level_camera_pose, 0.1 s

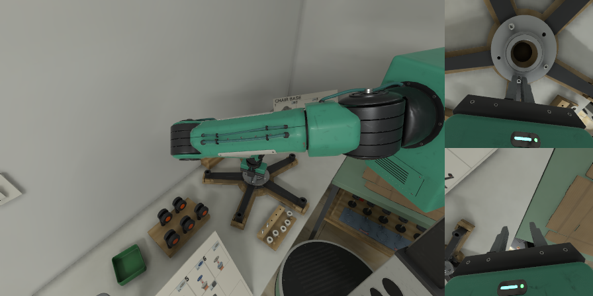R 597 685 834, 0 100 0, 99 0 -17, 47. L 108 772 659, 2 100 8, 91 2 -40, 9. Base. Camera 852, -3 65 76, 100 5 0
R649671458500600500599500483047 L527693415502600508591502460009 B500500500

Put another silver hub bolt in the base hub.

R649671458500600500599499483047 L527694415502600508591502460000
